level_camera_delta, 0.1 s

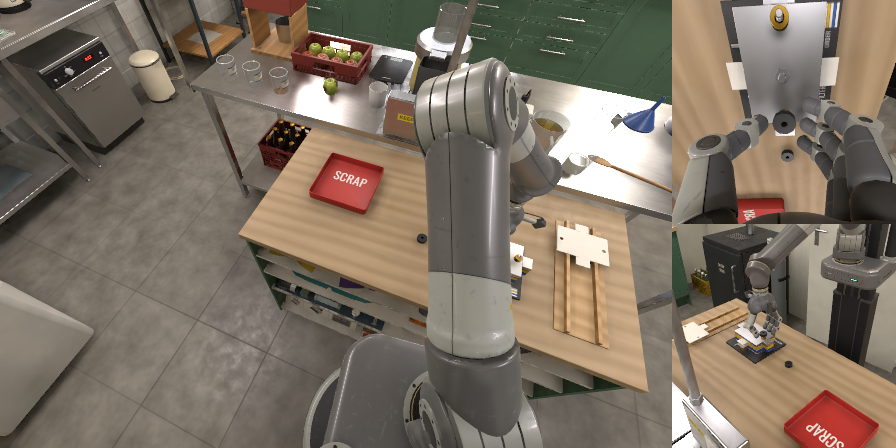R 424 759 451, 0 100 0, -48 0 -88, 43, tips 0 -34 176, 30 32 178, 0 32 179, -30 31 178. Base. Camera 1729, 0 83 55, 100 0 0

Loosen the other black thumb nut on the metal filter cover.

R500502499500555500499t500500500i500500500m500500500r500500500 B500500500
